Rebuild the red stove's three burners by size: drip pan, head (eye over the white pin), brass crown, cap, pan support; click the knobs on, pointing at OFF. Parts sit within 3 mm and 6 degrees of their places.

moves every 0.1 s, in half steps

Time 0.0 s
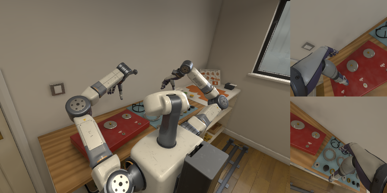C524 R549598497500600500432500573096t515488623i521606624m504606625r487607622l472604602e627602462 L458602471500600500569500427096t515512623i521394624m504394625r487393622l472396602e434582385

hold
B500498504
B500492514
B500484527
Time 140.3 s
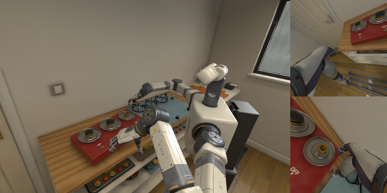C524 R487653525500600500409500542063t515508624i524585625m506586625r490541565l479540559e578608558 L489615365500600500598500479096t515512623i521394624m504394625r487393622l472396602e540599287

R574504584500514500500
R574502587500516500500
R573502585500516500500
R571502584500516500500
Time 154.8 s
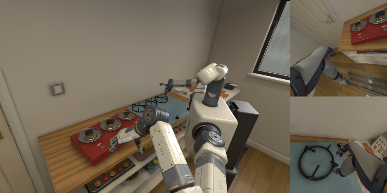C524 R570666631500599511503489599051t515514624i524580625m506579625r490540566l479539559e634600552 L489615365500600500598500479096t515512623i521394624m504394625r487393622l472396602e541599287

hold
R500518500t500505500i500495500m500495500
R499536498500502500500
R499536498t500505500i500495500m500495500
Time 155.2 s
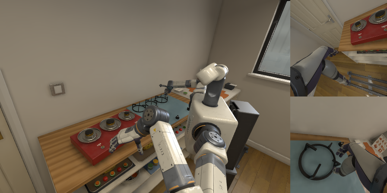C524 R570671631500599511504489599043t515518624i524575625m506575625r490540566l479539559e633600553 L489615365500600500598500479096t515512623i521394624m504394625r487393622l472396602e541599287

R500526500t500504500i500495500m500495500
R500514500t500504500i500495500m500495500
R500504500t500504500i500495500m500495500
Rt500504500i500495500m500495500
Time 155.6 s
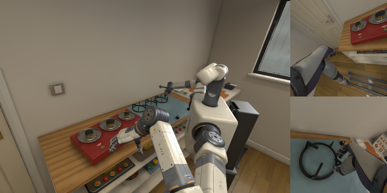C524 R570673631500599511504489599033t515522624i524570625m506569625r490540566l479539559e632601553 L489615365500600500598500479096t515512623i521394624m504394625r487393622l472396602e541599287

Rt500504500i500495500m500495500
Rt500505500i500495500m500495500
Rt500505500i500495500m500495500
Rt500505500i500495500m500495500
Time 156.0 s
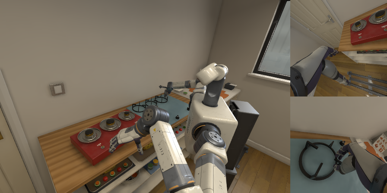C524 R570673631500599511504489599021t515527625i524564625m506563625r490540566l479539559e632601553 L489615365500600500598500479096t515512623i521394624m504394625r487393622l472396602e541599287

Rt500505500i500495500m500495500
Rt500505500i500495500m500495500
Rt500505500i500495500m500495500
Rt500505500i500495500m500495500
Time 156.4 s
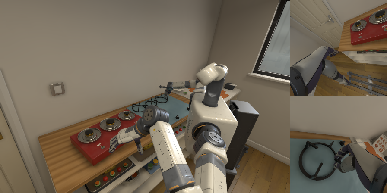C524 R570673631500599511504489599010t515533625i524558625m506557625r490540566l479539559e632601553 L489615365500600500598500479096t515512623i521394624m504394625r487393622l472396602e541599287

Rt500505500i500495500m500495500
Rt500505500i499495500m500500499
Rt500505500i499494500m500501500
Rt501512496i498494498m499494497
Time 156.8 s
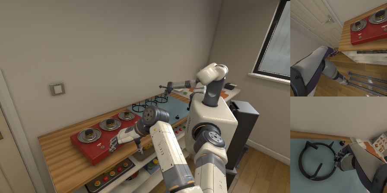C524 R570673631500599511504489599004t515537625i524554627m506556625r490540566l479539559e632601553 L489615365500600500598500479096t515512623i521394624m504394625r487393622l472396602e541599287

Rt504534482i496483491m498482491r500500498l500501498
Rt509550463i493473483m498473483r500500497l501500497
Rt510553456i492470480m497472480l501501497
R499494498t510553457i490470482m495471481r500500497l501501497
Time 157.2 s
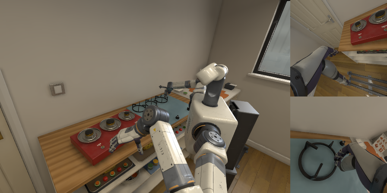C524 R570673631501599511504489599000t515540623i524554625m506554625r490540563l479539557e632601553 L489615365500600500598500479096t515512623i521394624m504394625r487393622l472396602e541599287

R499476498i491469481m497471480r500500497
R499454498l500500498
R496426495r500500497l500500498e523504490
R490404487e520500490
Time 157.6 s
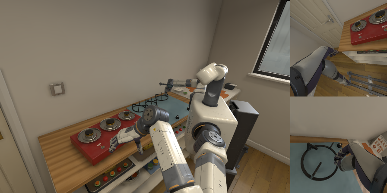C524 R570662631501599511504489599000t516540623i524554626m506553625r490540560l479540554e634601552 L489615365500600500598500479096t515512623i521394624m504394625r487393622l472396602e541599287

R482394474i491468480r500501497l500501498e517500492
R472402461500498500500
R455420443
R445446427500498503500t509551458i491468480r500501498l500501498
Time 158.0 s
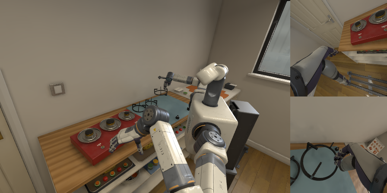C524 R563644621501599511503489599000t516540623i524554626m506553625r490541557l478541552e636600551 L489615365500600500598500479096t515512623i521394624m504394625r487393622l472396602e541599287

R437470417500496503500
R435486414
R435496411500498503500r499502499
R432496411500498503500
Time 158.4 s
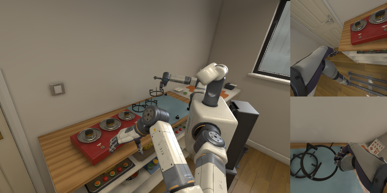C524 R549641603499599512501488599000t516540623i524554626m506553625r490543556l478542551e632601553 L489615365500600500598500479096t515512623i521394624m504394625r487393622l472396602e541599287

R434496410498496501500
R435496411
R435496411500498503500
R432496411500498503500
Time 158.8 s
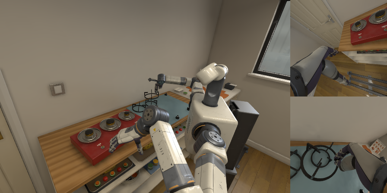C524 R535641584498599512499488599000t516540623i524554626m506553625r489543556l478542550e621602557 L489615365500600500598500479096t515512623i521394624m504394625r487393622l472396602e541599287

R432496411
R434496410498496501500
R435496411
R435496411500498503500e410508505 Le500502500
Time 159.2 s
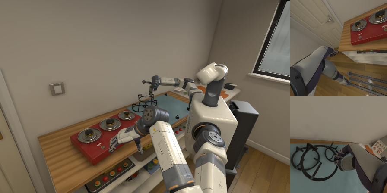C524 R520640565497599511498489599000t516540623i524554626m506553625r489543556l478542550e604606560 L489615365500600500598500479096t515512623i521394624m504394625r487393622l472396602e540599287

R433496412500498503500
R433494412500496503500e404498494
R434498410t509551459i491468479e403476487 Le502502499
R435496411498498501500e405454480
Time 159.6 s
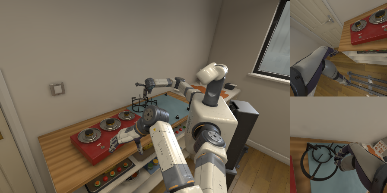C524 R506640547496599511496489599000t516540623i524554626m506553625r489543556l478542550e583604559 L489615365500600500598500479096t515512623i521394624m504394625r487393622l472396602e540599287

R436492413500498503500e408448473
R434494410500496503500e402454463
R434496410e405462458
R435496411498498501500e410460451
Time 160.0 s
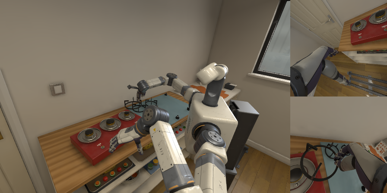C524 R492639528495599511494489599000t515540623i524554626m506553625r489543556l478542550e562595552 L489615365500600500598500479096t515512623i521394624m504394625r487393622l472396602e540599287

R435496411500498503500e413454441
R435494411500496503500e417442430
R437494410e426434423
R437494410500498503500e431432412
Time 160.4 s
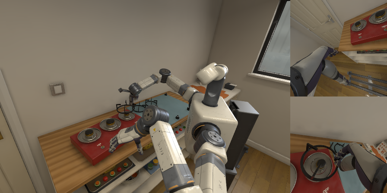C524 R478639509494599511492489599000t515540623i524554626m506553625r489543556l478542550e544583537 L489615365500600500598500479096t515512623i521394624m504394625r487393622l472396602e540599287

R435494411500498503500e437438404
R433494412500496503500e442456403
R436496413e444484409
R437500414500498503500e447502414
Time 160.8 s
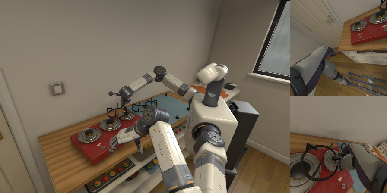C524 R464638490493599511491488599000t515540623i524554626m506553625r489543556l478542550e530574517 L489615365500600500598500479096t515512623i521394624m504394625r487393622l472396602e540599287

R444510422500498503500
R452520436500496503500
R471532460t509551460m497471479
R488540481
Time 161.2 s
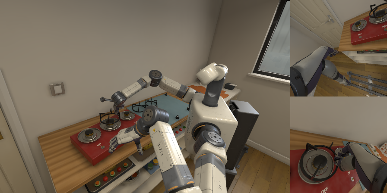C524 R455644479492599511489488599000t515540623i524554626m506553625r489543556l478542550e522579503 L489615365500600500598500479096t515512623i521394624m504394625r487393622l472396602e540599287

R498534497
R500524500
R500516500
R502514499500500503500
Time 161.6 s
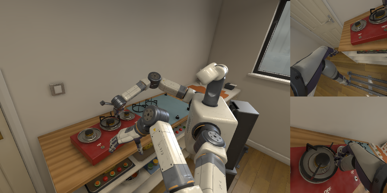C524 R455649479492599511489488599000t515540623i524554626m506553625r489543556l478542550e520583502 L489615365500600500598500479096t515512623i521394624m504394625r487393622l472396602e540599287

hold
R501502502
hold
hold
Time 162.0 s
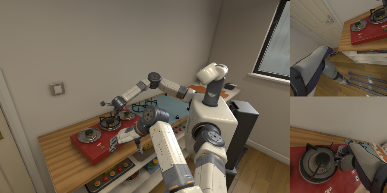C524 R455650479491599511489488599000t515540623i524554626m506553625r489543556l478542550e520583503 L489615365500600500598500479096t515512623i521394624m504394625r487393622l472396602e540599287

R502502499504500499500
R500508497506498498500
R500514497504498499500
R499514498
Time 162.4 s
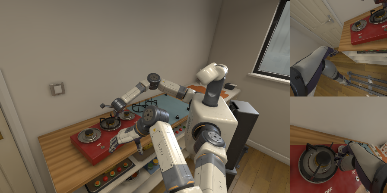C524 R455652479492599514488486598000t515540623i524554626m506553625r489543556l478542550e520585501 L489615365500600500598500479096t515512623i521394624m504394625r487393622l472396602e540599287

R497514500501500504500e498502494
R498514501
R504512502499500508500
R508512501497500512500
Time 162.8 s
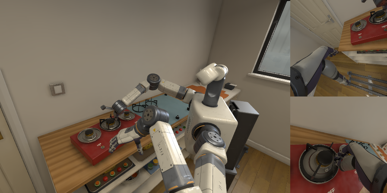C524 R455656479488598513489485598000t515540623i524554626m506553625r489543556l478542550e519585501 L489615365500600500598500479096t515512623i521394624m504394625r487393622l472396602e540600287

R508512501499500511500t508550461i491468479
R506508501
hold
hold
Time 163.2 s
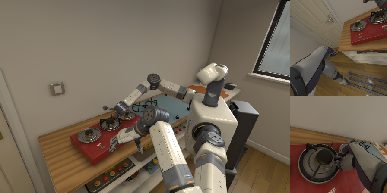C524 R456657479485598513489485598000t515540623i524554626m506553625r489543556l478542550e520586503 L489615365500600500598500479096t515512623i521394624m504394625r487393622l472396602e540599287

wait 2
R500504500t506542474i493474486m498477485
Rt501516494i498491496m499491496
Rt500499500i500501500m500501500
R501500502t500497500i500503500m500503500
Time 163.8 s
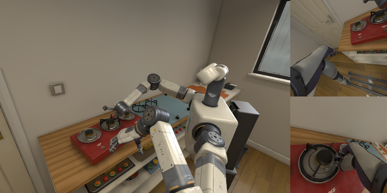C524 R456657479485598513489485598002t515538624i524555626m506555625r489543556l478542550e520586503 L489615365500600500598500479096t515512623i521394624m504394625r487393622l472396602e540599287

R502482503t500496500i500505500m500505500
R503458508t500486500i501515499m500516500r500498504l500498504
R514436527499502498500t500484500i499514499m500514500l500499503
R528432552t500490500i499510500m500510500r500498507l501498506e536450548
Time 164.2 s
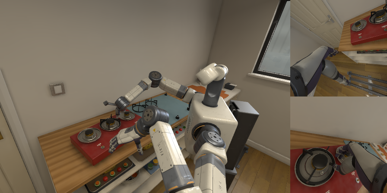C524 R458648483485598513490486598030t515524624i524569625m506569625r490541559l478540553e522582506 L489615365500600500598500479096t515512623i521394624m504394625r487393622l472396602e540600287

R542456579499504496500t500497500i499503500m500502500r500500504l501499502
R549488594499506496500r500500503l501498503
R551508603499506496500t500502500i500499500r500500502l501499503
R551518603499504496500r500500502e558500579
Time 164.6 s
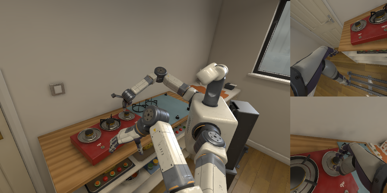C524 R468645503488599512493487599030t515524624i524570625m506569625r490541563l479538558e533577522 L489615365500600500598500479096t515512623i521394624m504394625r487393622l472396602e540599287

R552522599499504496500r500500502e560500573
R553520596499506496500r500500502
R552522599499506496500l500501501
R551522600499504496500r500499501
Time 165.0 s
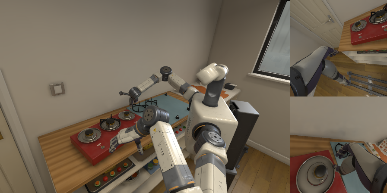C524 R480650523492599512496488599030t515525624i524569625m506569625r490541566l479539559e546579537 L489615365500600500598500479096t515512623i521394624m504394625r487393622l472396602e540599287

R551522600501504494500e569510555
R551520600501506494500e568510548
R551520597499506496500e574528551
R552522599499506496500e579542552
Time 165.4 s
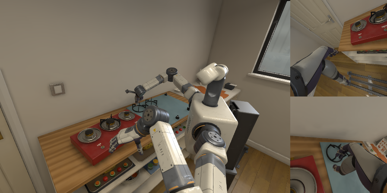C524 R491654544496599511499489599030t515525624i524569625m506569625r490540566l479539560e561583549 L489615365500600500598500479096t515512623i521394624m504394625r487393622l472396602e540599287

R552522602499506496500e577542543
R551524600499504496500e574544536
R550528596502504496500e569544530
R545532587500504497500e557544521
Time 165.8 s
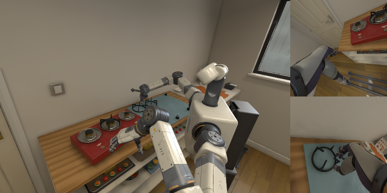C524 R502660565499599511502489599030t515525624i524569625m506569625r490540566l479539560e578592557 L489615365500600500598500479096t515512623i521394624m504394625r487393622l472396602e540599287

R531536562500504497500e538534513
R520536538
R507522515
hold
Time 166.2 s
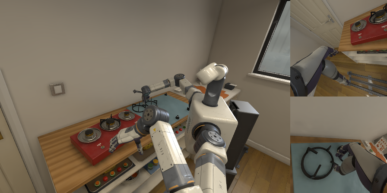C524 R506666572500599511503489599030t515525624i524569625m506569625r490540566l479539560e583597559 L489615365500600500598500479096t515512623i521394624m504394625r487393622l472396602e540599287

R499500498
hold
hold
hold
R499518498t500504500i500495500m500495500
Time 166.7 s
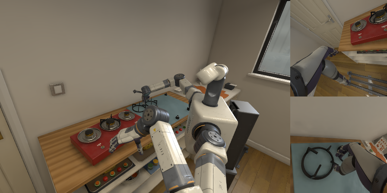C524 R506666572500599511504489599030t515525624i524569625m506569625r490540566l479539560e583597559 L489615365500600500598500479096t515512623i521394624m504394625r487393622l472396602e540599287

R499536498
R500538500i500495500m500495500
R501526502t500503500i500495500m500495500
R500514500t500503500i500495500m500495500
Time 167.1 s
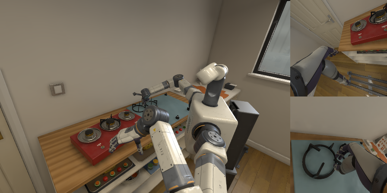C524 R506673572500599511503489599020t515529624i524563625m506563625r490540566l479539560e581599559 L489615365500600500598500479096t515512623i521394624m504394625r487393622l472396602e540599287

R500504500i500495500m500495500
Rt500503500i500495500m500495500
Rt499503500i500495500m500495500
Rt499504500i500495500m500495500
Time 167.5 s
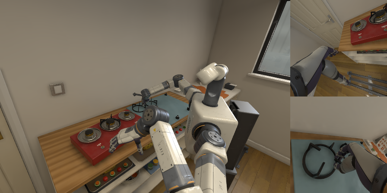C524 R506673572500599511503489599010t515532624i524557626m506557625r490540566l479539560e581599558 L489615365500600500598500479096t515512623i521394624m504394625r487393622l472396602e540599287

Rt500504500i500495500m500495500
Rt500504501i500494500m500501500
Rt500504501m500502500
Rt501510497i498494497m500494497
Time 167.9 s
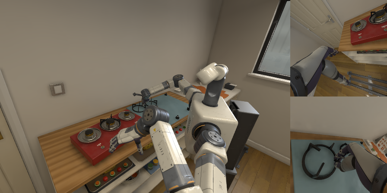C524 R506673572500599511504489599005t515535625i525554627m506556625r490540566l479539560e581599559 L489615365500600500598500479096t515512623i521394624m504394625r487393622l472396602e540599287

Rt504533483i495482491m499482491r500500498l500500498
Rt509549464i492472483m497473483r500500497
Rt511552457i493469480m497473480l501500497
R502494499t511552458i494468480m498472480r500500497
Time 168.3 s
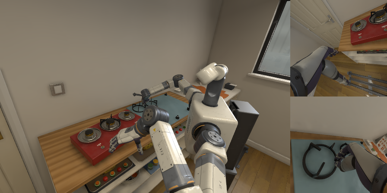C524 R506673572500599511503489599000t515539623i523553626m506552624r490540563l478539557e581599559 L489615365500600500598500479096t515512623i521394624m504394625r487393622l472396602e540599287

R500476500t510551459i492468480r500500497l501501498
R499452498l501501498
R496424495r500500497l500500498
R495398491500498500500l500500498e516474500
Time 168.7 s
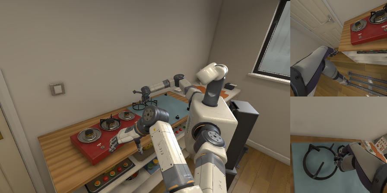C524 R505664572501599511503489599000t516539623i524553626m506552624r490540561l479540555e583598559 L489615365500600500598500479096t515512623i521394624m504394625r487393622l472396602e540599287

R490388485500494500500e512468499
R483388478498490501500r500501497l500501498e502468496
R472398464497484500500e489468493
R460412450497478500500e477468490
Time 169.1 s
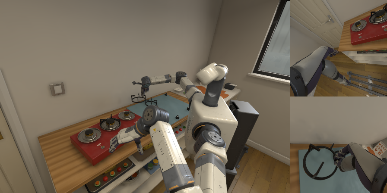C524 R503644568500599510498490599000t516539623i524553626m506552624r490540558l478541553e584591558 L489615365500600500598500479096t515512623i521394624m504394625r487393622l472396602e540599287

R448440431497472500500r500501499l500501498e460470485
R438466419497468500500e454472483
R433484412497464500500e450478481
R432494411497462500500r500502499e448482480
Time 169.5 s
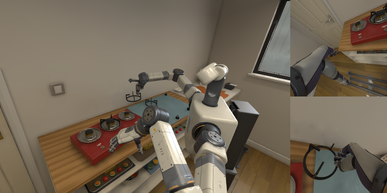C524 R489633551499600508473492596000t516539623i524553626m506552624r490541557l478542551e574585555 L489615365500600500598500479096t515512623i521394624m504394625r487393622l472396602e540599287

R432498411496462501500e449484477
R434498410496462501500e447488475
R434498410497464502500e448488472
R432498411497462502500e449488471
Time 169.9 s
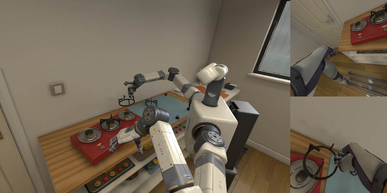C524 R475633532497600505448494585000t516539623i524553626m506552624r490543556l478542550e562582549 L489615365500600500598500479096t515512623i521394624m504394625r487393622l472396602e540599287

R433498412497462502500e447492468
R432496411497462502500e448494467
R432496411497462502500e446500464
R432498411497462502500e446502461
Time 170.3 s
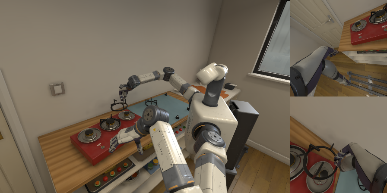C524 R460633513496600503426495568000t516539623i524553626m506552624r490543556l478542550e550581541 L489615365500600500598500479096t515512623i521394624m504394625r487393622l472396602e540599287

R432498411497464505500t508551460e449500458
R432496411497464505500e450502456
R432496411498462504500e451506454
R432498411498462504500e450510450
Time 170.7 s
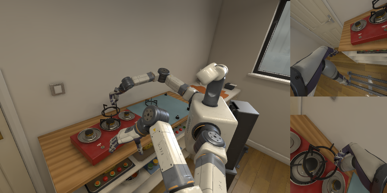C524 R445633494494600500411494545000t515539623i524553626m506552624r490543556l478542550e539581532 L489615365500600500598500479096t515512623i521394624m504394625r487393622l472396602e540599287

R433498412498462504500e452514449
R433496412497464505500e454514445
R432496411497462505500
R433498412499462506500
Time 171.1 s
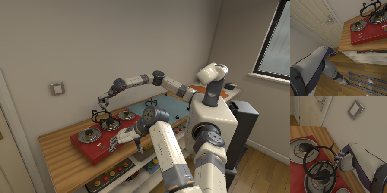C524 R431633475492600497402493519000t515539623i524553626m506552624r490543556l478542550e528584519 L489615365500600500598500479096t515512623i521394624m504394625r487393622l472396602e540599287

R433504412499464506500
R436512416499466506500
R446530428498470504500
R459546448498478504500e474542444
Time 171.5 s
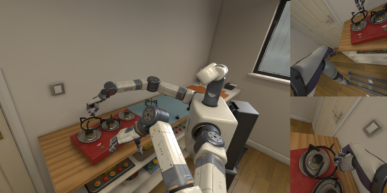C524 R417636457490599495401490494000t515539623i524553626m506552624r490543556l478542550e519592503 L489615365500600500598500479096t515512623i521394624m504394625r487393622l472396602e540599287

R477554475498488504500e485534471
R493550495e492524493
R501540502
R501526502
